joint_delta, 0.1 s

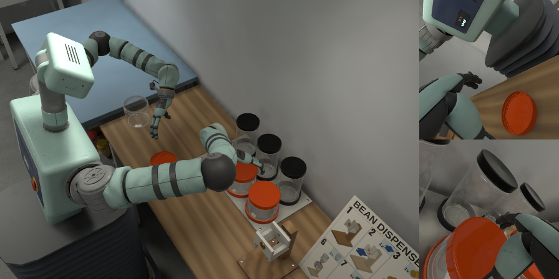R joints 109 61 -110 110 85 -88 148, 557 -231 95, 3 1 -100, 76 -64 2, 81, tips 13 -28 93, 18 106 93, 3 107 94. L joints 87 57 -79 101 -64 79 60, 409 72 122, -5 -26 -96, 77 61 -20, 81, tips 13 28 92, 18 -107 92, 4 -108 93. Torso joints 192. Base. Camera 7 -872 1173, 37 57 -74, 84 -54 0

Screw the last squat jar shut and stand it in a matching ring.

R500500500500499500500500t499500500i500500500m500500499 L541379444479429506531500t500499501i500500500m500500500 B500500500
